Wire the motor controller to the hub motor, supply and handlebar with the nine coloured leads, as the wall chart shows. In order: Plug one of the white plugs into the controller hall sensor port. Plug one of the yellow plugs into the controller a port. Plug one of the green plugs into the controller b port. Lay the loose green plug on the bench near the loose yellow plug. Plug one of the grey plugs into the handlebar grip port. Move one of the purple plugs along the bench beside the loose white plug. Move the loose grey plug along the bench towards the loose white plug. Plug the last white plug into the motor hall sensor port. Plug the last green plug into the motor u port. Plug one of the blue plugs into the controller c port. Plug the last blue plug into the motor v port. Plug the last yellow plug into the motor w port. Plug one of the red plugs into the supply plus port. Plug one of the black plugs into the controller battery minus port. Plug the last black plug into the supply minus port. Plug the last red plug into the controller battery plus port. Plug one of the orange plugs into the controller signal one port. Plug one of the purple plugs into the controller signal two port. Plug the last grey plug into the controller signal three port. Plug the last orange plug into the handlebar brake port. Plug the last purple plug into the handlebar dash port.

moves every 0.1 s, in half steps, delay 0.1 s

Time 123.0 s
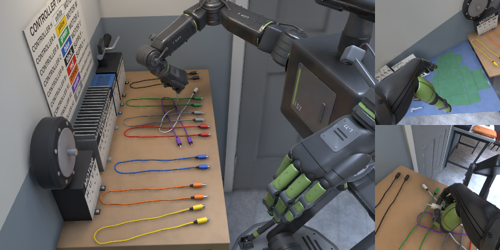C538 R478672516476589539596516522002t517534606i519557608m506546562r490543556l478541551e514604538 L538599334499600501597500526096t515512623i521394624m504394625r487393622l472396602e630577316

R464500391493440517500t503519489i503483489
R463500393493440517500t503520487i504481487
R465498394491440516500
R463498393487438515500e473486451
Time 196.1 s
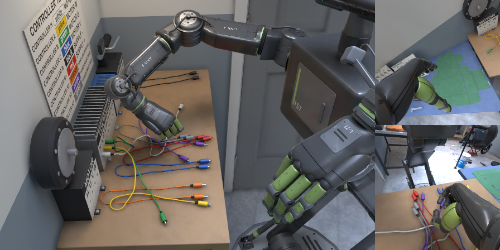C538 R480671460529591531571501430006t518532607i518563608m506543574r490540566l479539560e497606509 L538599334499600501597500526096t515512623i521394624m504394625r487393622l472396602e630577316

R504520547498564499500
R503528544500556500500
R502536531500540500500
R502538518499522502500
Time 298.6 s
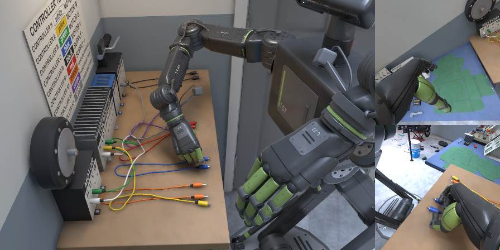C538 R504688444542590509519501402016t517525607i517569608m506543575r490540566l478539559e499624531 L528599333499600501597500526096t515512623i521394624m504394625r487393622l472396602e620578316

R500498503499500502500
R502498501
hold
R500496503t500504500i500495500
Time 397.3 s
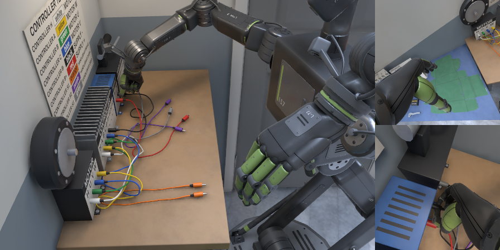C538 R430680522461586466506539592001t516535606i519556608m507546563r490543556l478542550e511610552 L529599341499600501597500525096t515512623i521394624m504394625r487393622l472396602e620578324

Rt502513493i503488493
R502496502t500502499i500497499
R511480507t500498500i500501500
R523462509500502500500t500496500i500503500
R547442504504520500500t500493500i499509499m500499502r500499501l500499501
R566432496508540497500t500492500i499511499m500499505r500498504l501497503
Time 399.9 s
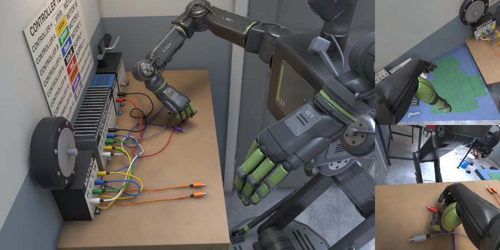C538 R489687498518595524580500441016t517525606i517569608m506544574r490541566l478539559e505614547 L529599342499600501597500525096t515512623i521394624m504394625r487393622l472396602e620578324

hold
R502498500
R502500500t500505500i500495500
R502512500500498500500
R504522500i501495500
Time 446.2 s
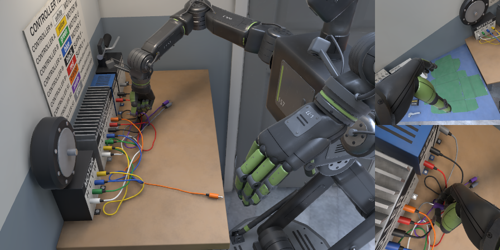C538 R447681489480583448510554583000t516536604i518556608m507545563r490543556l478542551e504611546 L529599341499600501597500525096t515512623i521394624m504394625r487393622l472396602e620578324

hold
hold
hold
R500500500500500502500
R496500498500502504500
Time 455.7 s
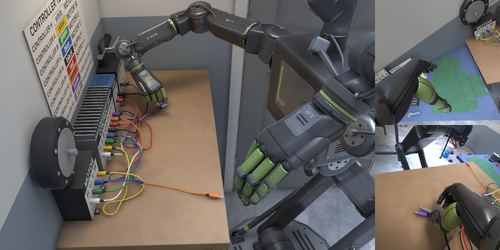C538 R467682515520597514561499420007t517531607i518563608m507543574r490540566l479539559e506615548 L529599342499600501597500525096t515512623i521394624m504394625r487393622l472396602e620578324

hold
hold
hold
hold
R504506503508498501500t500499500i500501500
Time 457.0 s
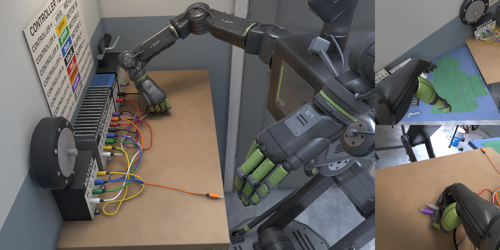C538 R469690517516593532563516424008t517531607i518564608m507543574r490540566l479539559e505616547 L529599342499600501597500525096t515512623i521394624m504394625r487393622l472396602e620578324

R509504491
R513502488500504500500
R514502486
R514502486498504498500
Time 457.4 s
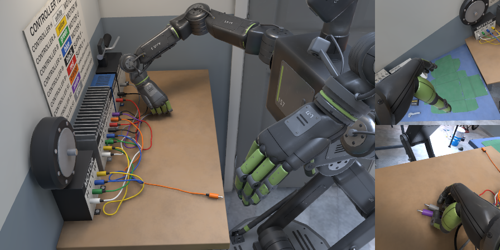C538 R470691515516593532562516423008t517530607i518564608m507543574r490540566l479539559e505616547 L529599341499600501597500525096t515512623i521394624m504394625r487393622l472396602e620578324

R514500486496504497500
R512500486491506495500
R510500487487506492500
R509500489485504490500
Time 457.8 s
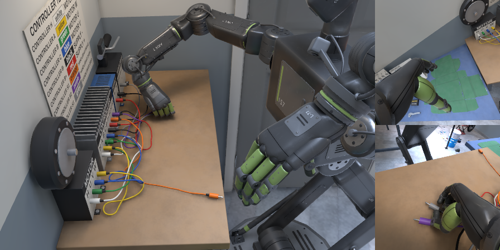C538 R473692512520594527559510420008t517530607i518564608m507543574r490540566l479539559e506617548 L529599341499600501597500525096t515512623i521394624m504394625r487393622l472396602e620578324

R507500491485504490500e496504497
hold
hold
R502498500
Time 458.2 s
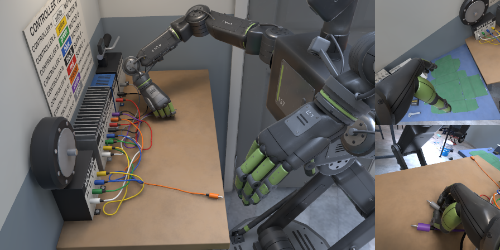C538 R474692510526595519558500418008t517530607i518564608m507543574r490540566l479539559e506618548 L529599342499600501597500525096t515512623i521394624m504394625r487393622l472396602e620578324

hold
hold
hold
hold
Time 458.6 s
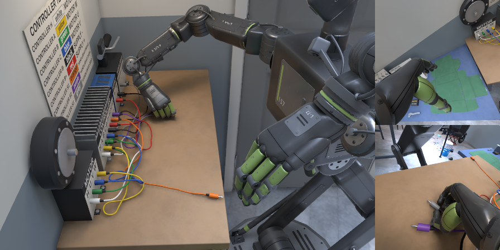C538 R475692510526595519558500418008t517530607i518564608m507543574r490540566l479539559e506618548 L529599342499600501597500525096t515512623i521394624m504394625r487393622l472396602e620578324

hold
R502498500500512498500t500505500i500494500
R504498500502524496500
R504500500502528496500i500494500
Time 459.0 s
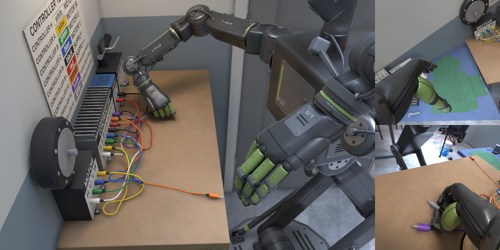C538 R475692510528594517553500415004t517533607i518561608m507543574r490540566l479539559e507618549 L529599341499600501597500525096t515512623i521394624m504394625r487393622l472396602e620578324

R504500500502524496500t500498499i500499499
R504500500502514498500t501503497i501495496m500500499r500501499l500500499
R502502500t502508495i502491494m500500497r500500497l500500497
Rt502512494i502489494
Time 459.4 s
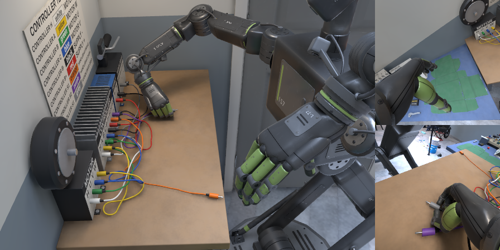C538 R475692510533593514540500408002t517533606i518558607m507543574r490540566l479539559e508618550 L529599342499600501597500525096t515512623i521394624m504394625r487393622l472396602e620578324

R500500500500500500500t501510495i502490495m500500497r500500497l501500497
Rt501511495i502489495m500500497r500500497
R502500500m500500497r500500497l501501498
Ri502489494m500500497r500500497l500500498
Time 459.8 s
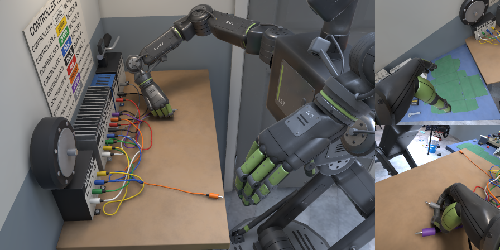C538 R475692510533593514540500408001t518535605i518557607m507543569r490540562l479540555e508618550 L529599341499600501597500525096t515512623i521394624m504394625r487393622l472396602e620578324

Rm500500497r500500497l500500498
hold
Rm500500497r500501498l500501498
R502496500t502513493i503487492
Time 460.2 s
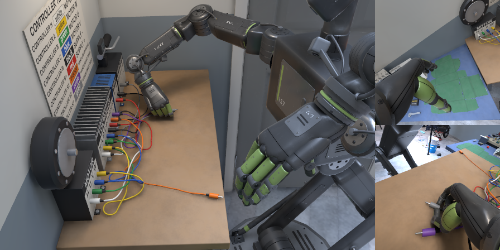C538 R475692510533593514540500408001t518535605i518557607m507543566r490540558l479540553e508618550 L529599342499600501597500525096t515512623i521394624m504394625r487393622l472396602e620578324

R500478500t502518489i504482488m500501498
R498456498500494500500t502519489m500501498r500501499l500501499
R496446497502474502500t502520488i504481487
R495446495506452503500m500501499
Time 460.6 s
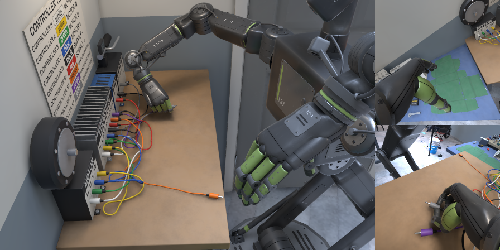C538 R475685510531593517547501412001t518535606i519557608m507544563r490541557l478542551e508616550 L529598342499600501597500525096t515512623i521394624m504394625r487393622l472396602e620578324

R491450491509440505500r499501499
R489454489509434507500e465468458
R485462490509432507500
R483468490507432507500
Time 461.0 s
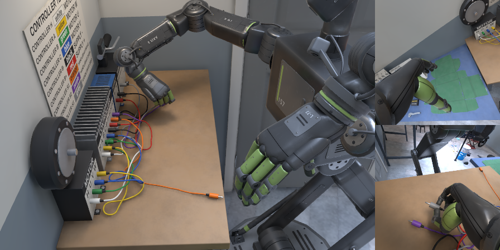C538 R471676508514593534582508444001t518535606i519557608m507545563r490542556l478542551e501610542 L529599341499600501597500525096t515512623i521394624m504394625r487393622l472396602e620578324

R481474490505434507500
R479478490505434509500t502517490i503483489r500501499l500500499
R477484491503432510500t501512493i502487492m500500499l500501499
R474486489501434510500t501509495i501490494
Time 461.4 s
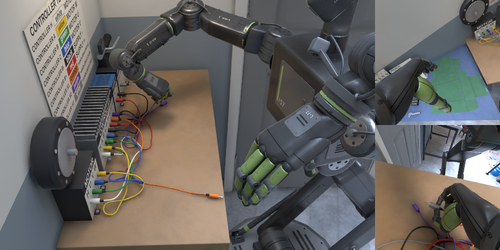C538 R465671506489592538598515491001t517535606i520557608m507545562r490543556l478542550e497606535 L529599341499600501597500525096t515512623i521394624m504394625r487393622l472396602e620578324

R475490491501434510500r500501499
R475494491499434510500i500490494r500501500e499480492
R475496491497434508500e504484502
R473496491497434508500e507490507
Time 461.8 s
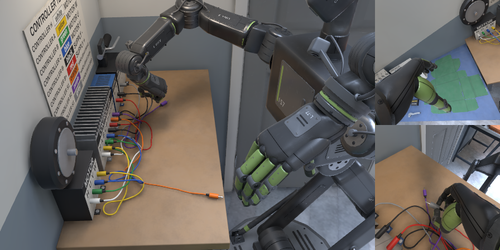C538 R458670503466591525589522539002t517535606i518557608m507545562r490543556l478543550e497603534 L529599341499600501597500525096t515512623i521394624m504394625r487393622l472396602e620578324

R473498493495434509500e512494517
R471498493493434509500e515496520
R469498492493432509500
R467500492493432507500
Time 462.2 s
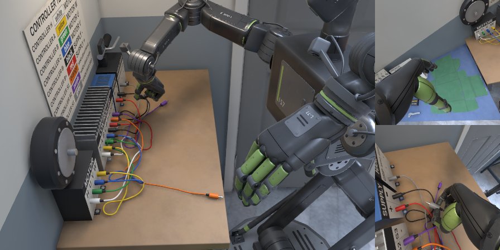C538 R451670500453588501558530576002t517535606i518557608m507545562r490543556l478543550e500602538 L529599341499600501597500525096t515512623i521394624m504394625r487393622l472396602e620578324

R465504492493434505500
R465508492491434505500
R469522494490436503500t502512494i502488493m500500501l500499501
R473534495492442501500t502514493i503486492
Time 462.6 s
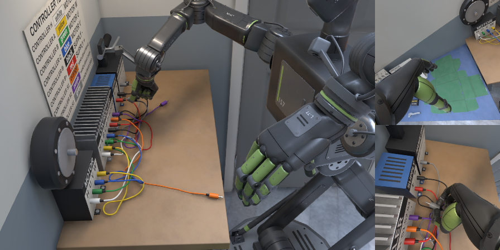C538 R443672498457586473515536592002t517535606i518557608m507545562r490543556l478542550e504605545 L529599341499600501597500525096t515512623i521394624m504394625r487393622l472396602e620578324

R482540498494460501500t503516491i504484490e512514517
R488538499496478500500t503518490i504483488
R494524501498490500500t503520488i504481486
Rt503516491i504484490l501500499
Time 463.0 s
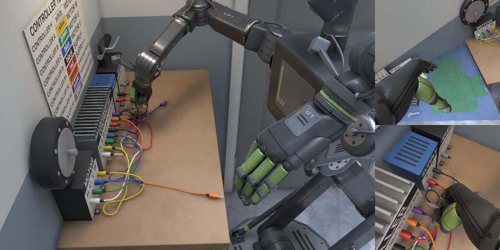C538 R440680497464585462495539592001t517535606i518557608m507545563r490544556l478542551e506608547 L529599342499600501597500525096t515512623i521394624m504394625r487393622l472396602e620578324

R502498500t502511494i502488493m500500499r500500499
Rt501510495i502489494
hold
R496498500
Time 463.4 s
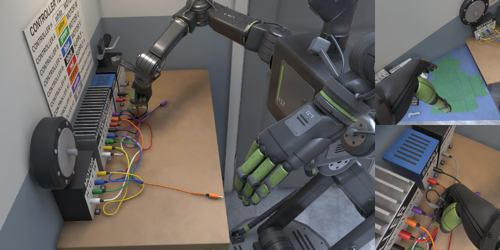C538 R441680497464585462495539592002t517535606i518557608m507545562r490543555l478542550e506608547 L529599341499600501597500525096t515512623i521394624m504394625r487393622l472396602e620578324

R490498501500498498500
R488498503500496496500
R490500501
R490500501
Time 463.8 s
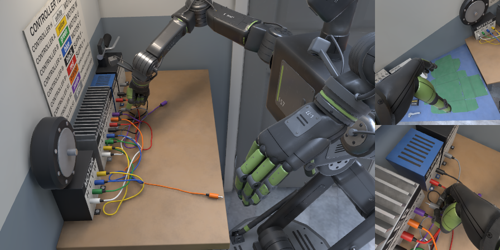C538 R438680497466586461494539592001t517535606i518557608m507545562r490543555l478542550e505608546 L529599341499600501597500525096t515512623i521394624m504394625r487393622l472396602e620578324

R490498501
R490498501
R492498499
R494498501
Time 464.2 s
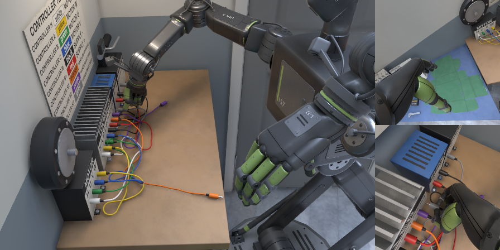C538 R436680497466586461494539592001t517535606i518557608m507545562r490543555l478542550e504608545 L529599341499600501597500525096t515512623i521394624m504394625r487393622l472396602e620578324

R494498501
R496498500
hold
R498498500500502500500
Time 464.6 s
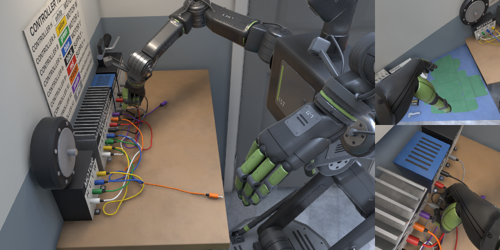C538 R435680497466586461494539592001t517535606i518557608m507545562r490543555l478542550e504608544 L529599341499600501597500525096t515512623i521394624m504394625r487393622l472396602e620578324

R496498500500502498500
R496498498500502498500t501511494m500500501r500500501l500500501
Rt502514493i503486492
R498498500502502500500t502516492i503484490
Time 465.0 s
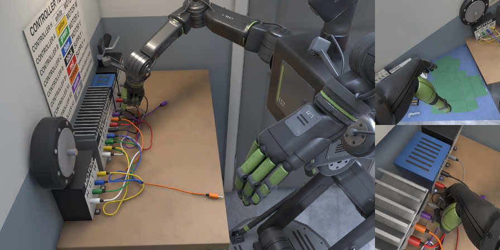C538 R434680497467586462496540592001t517535606i518557609m507545562r490543556l478542551e503608544 L529599341499600501597500525096t515512623i521394624m504394625r487393622l472396602e620578324

R496498500t503518490i504483488
R496498498500502500500t503520488i504481486
R496498498t503521487i504479485
R496498498
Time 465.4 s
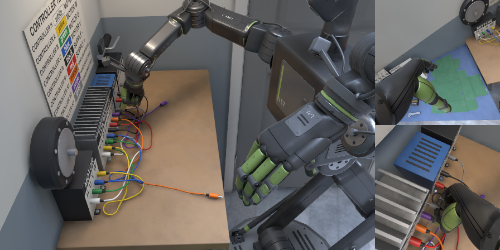C538 R434680497466586462498539592001t517535606i519557609m507545563r490543556l478542551e502608543 L529599341499600501597500525096t515512623i521394624m504394625r487393622l472396602e620578324

hold
R496498498
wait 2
R492498499500502500500
R490498499500504500500
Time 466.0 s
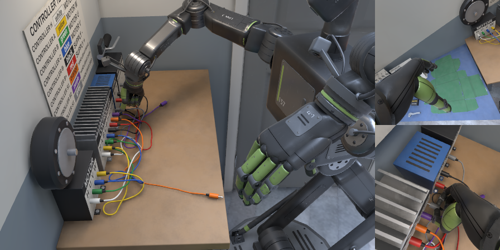C538 R434680497466586463498539592001t517535606i519557609m507545563r490543556l478542551e502608543 L529598342499600501597501525096t515512623i521394624m504394625r487393622l472396602e620578324

R490500499
R490498499
R488498499500504500500
R486498500500506500500
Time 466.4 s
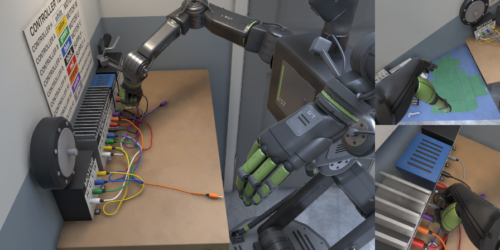C538 R433680497466587464501539592001t515535606i519557609m507545563r490543556l478542551e501608541 L529598341499600501597501525096t515512623i521394624m504394625r487393622l472396602e620578324

R486498498500506498500
R484498498500506498500
R482498498
R480498498500504500500
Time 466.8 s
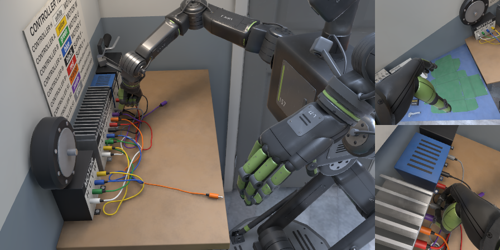C538 R432680497466587465505539592001t514536606i519557609m507545563r490543556l478542551e500608540 L530598341499600501597501525096t515512623i521394624m504394625r487393622l472396602e620578324

R479498496500504498500
R481498496
R481498496498502500500
hold
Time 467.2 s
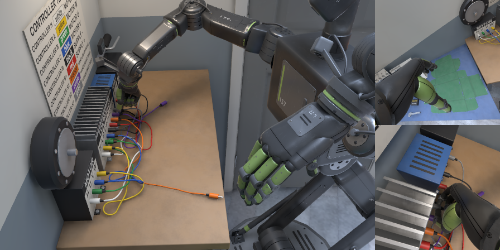C538 R431680497466588466508539592001t514536606i518558609m507545563r490543556l478542551e499608538 L530598342499600501597501525096t515512623i521394624m504394625r487393622l472396602e620578324

R486500500500496502500
R492500501500492504500
R498500502498492504500
R504500502498492504500
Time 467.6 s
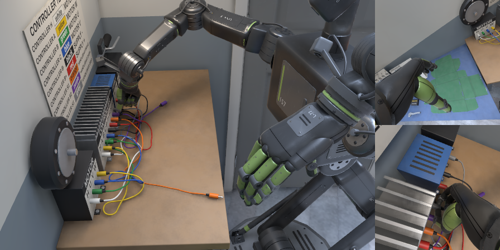C538 R431680497465587465504539592001t515536606i518557609m507545563r490543556l478542551e500608540 L529599341499600501597501525096t515512623i521394624m504394625r487393622l472396602e620578324

hold
R502500502500496500500
R500500500500496500500
hold
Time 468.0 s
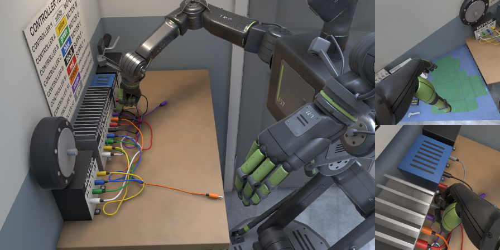C538 R431680497465587464502539592001t516535606i518557609m507545563r490543556l478542551e500608541 L529599341499600501597500525096t515512623i521394624m504394625r487393622l472396602e620578324

Rt503516490i503483489
Rt501506497i501494497
R502496500t500499500i500501500
R511480505t499496501i499503500
R521460510500502500500t500494501i500505499
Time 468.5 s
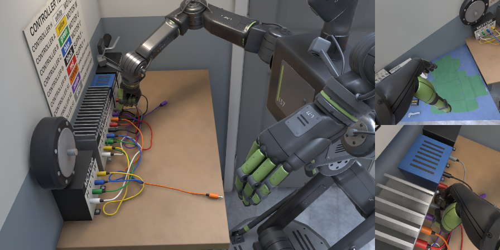C538 R432679497466587464501539592002t516535606i518559609m507545563r490543556l478542551e501607542 L529599341499600501597500525096t515512623i521394624m504394625r487393622l472396602e620578324

R540438497502518502500t500490501i498512499m500499505r500498503l501498502e513470508
R557428475504538502500t501493501i499509499m500498507r500499503l500499503
R564436446506554499500t501496499i499505499m500498507r500498506l501498506
R564450428508562499500m499500506
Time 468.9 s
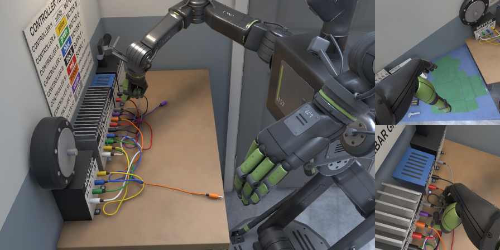C538 R441667495459587473518537591016t516525607i517569608m507543568r490542559l478540553e501601540 L529598342499600501597500525096t515512623i521394624m504394625r487393622l472396602e620578324

R561466422510566497500m499500505l500500502
R557476425508566497500r500500502l500500502
R554486429507566495500r500500502e465474408
R552492433507566495500r500500502e472470405
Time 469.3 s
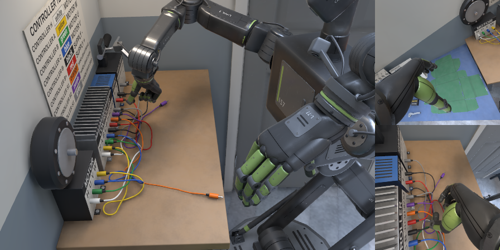C538 R453660479453588499559532574016t517525606i517569608m506543574r490541563l478539558e492595521 L529599341499600501597500525096t515512623i521394624m504394625r487393622l472396602e620578324

R550494433505568495500r500500502l501500501e480480416
R549496436505568493500
R547500440503566494500l500500501
R545502440503566494500
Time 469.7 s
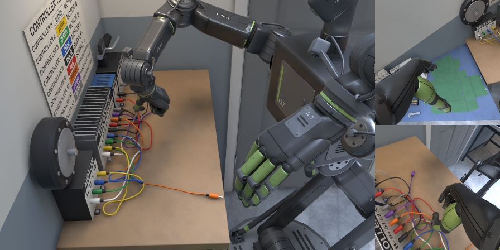C538 R464659466463590525589526537016t517525606i517569608m506543574r490541565l479539559e488593505 L529599341499600501597500525096t515512623i521394624m504394625r487393622l472396602e620578324

R543504442501566492500
R544504444501564492500
R544506444501566492500
R542508445499566492500
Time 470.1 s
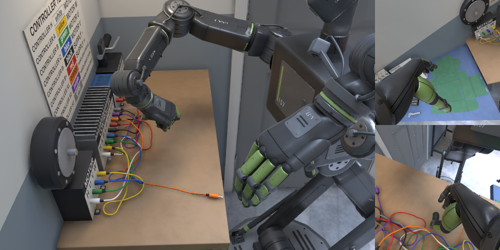C538 R474660453485590540597520491016t517525606i517569608m506543574r490541566l478539559e487597497 L529599341499600501597500525096t515512623i521394624m504394625r487393622l472396602e620578324

R542508447497564492500
R544510446497566492500
R544512446495566493500
R544512446495566495500e500502520
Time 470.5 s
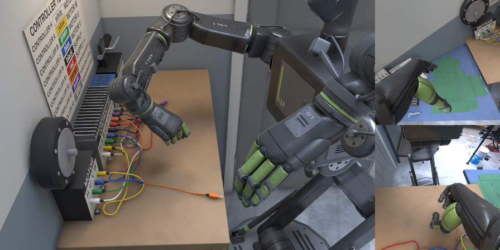C538 R484662441511591541583515445016t517525606i517569608m506543574r490541566l478539559e486600498 L529599341499600501597500525096t515512623i521394624m504394625r487393622l472396602e620578324

R546512444493566495500e503496524
R547512442493566495500
R551514439491566495500
R553516437492566497500
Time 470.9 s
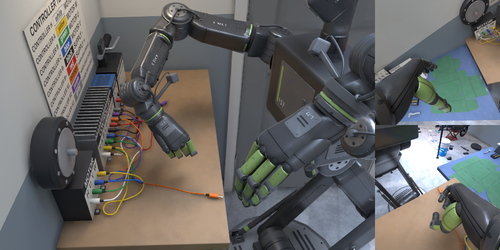C538 R494665427532591527548509413016t517525606i517569608m506543574r490541566l478539559e487599503 L529599341499600501597500525096t515512623i521394624m504394625r487393622l472396602e620578324

R555528437492566497500
R555542437490566499500
R550562446490560499500e504472465
R538574461492552499500e505470441
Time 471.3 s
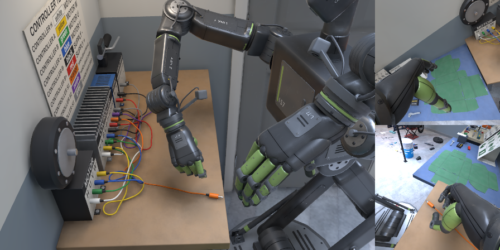C538 R506673412542591504501504400016t517525606i517569608m506543574r490541566l478539559e487594500 L529599341499600501597500525096t515512623i521394624m504394625r487393622l472396602e620578324

R520570481494536501500e501488445
R507558495496520502500e498508464
R502532502e496512484
Re499504494
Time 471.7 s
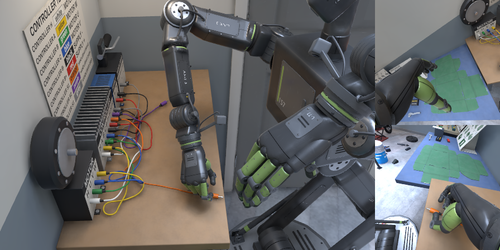C538 R510687407542590492479501402016t517525606i517569608m506543574r490541566l478539559e487594492 L529599341499600501597500525096t515512623i521394624m504394625r487393622l472396602e620578324

hold
hold
R500512504t501505500i501495500
R497524504498502500500
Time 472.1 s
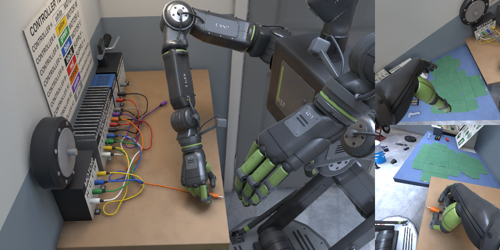C538 R510687407541591491479500402016t517525606i517569608m506543574r490541566l478539559e487595491 L529599341499600501597500525096t515512623i521394624m504394625r487393622l472396602e620578324

R497524504i500495500
R498516504i500495500
R500508502t500501500i500495500
Rt500502500i501495500
